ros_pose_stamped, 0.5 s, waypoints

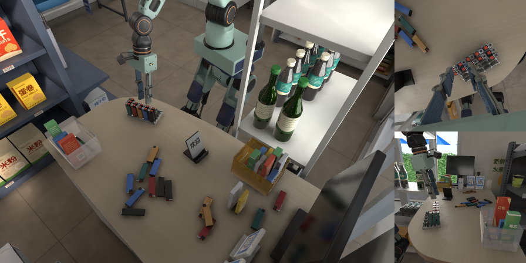R 506 53 139, 21 13 -97, 12 -99 -10, 34. Base. Camera 874 769 866, -43 -47 -77, -74 67 0
pose: {position: {x: 0.5058, y: 0.0534, z: 0.1391}, orientation: {x: -0.991, y: -0.053, z: -0.110, w: 0.058}}
gripper: {position: 0.0337}
base: {forward: 0.0000, left: 0.0000, turn_left: 0.000}

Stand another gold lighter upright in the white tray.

pose: {position: {x: 0.5327, y: 0.1037, z: 0.1491}, orientation: {x: -0.915, y: 0.377, z: -0.081, w: 0.114}}
